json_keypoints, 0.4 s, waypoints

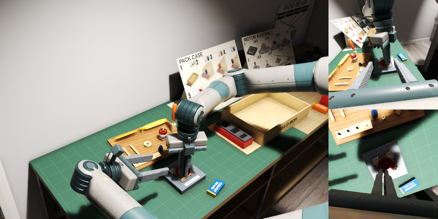R 535 -92 47, 0 0 -100, -88 -47 0, 6. L 610 -9 137, -49 -79 -37, -85 53 0, 70. Base. Camera 392 681 835, 23 -80 -56, -95 -31 5
{"right": {"points": [535.7, -92.0, 167.4, 546.6, -86.2, 47.3, 524.0, -98.2, 47.4]}, "left": {"points": [668.3, 85.5, 181.8, 571.5, 14.4, 137.4, 647.7, -32.7, 137.1]}, "base": [0.0, 0.0, 0.000]}

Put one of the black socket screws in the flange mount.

{"right": {"points": [535.2, -92.1, 166.3, 550.2, -84.0, 46.2, 518.8, -100.7, 46.4]}, "left": {"points": [668.3, 85.6, 181.8, 571.4, 14.5, 137.4, 647.6, -32.6, 137.0]}, "base": [0.0, 0.0, 0.001]}
